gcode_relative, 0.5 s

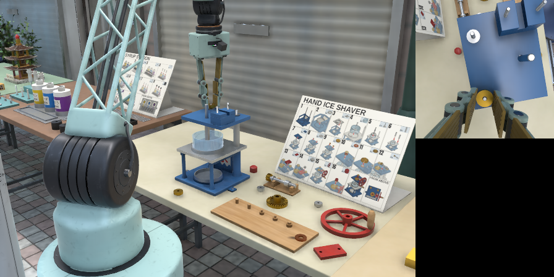R 366 -699 268, 0 0 -100, 33 94 0, 30. Base. Camera -679 415 686, 65 -68 -35, -73 -68 -3

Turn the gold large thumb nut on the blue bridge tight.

G91 G1 X0.8 Y0.2 Z-0.1 A0.4 B-0.4 C-44.5 S20.9
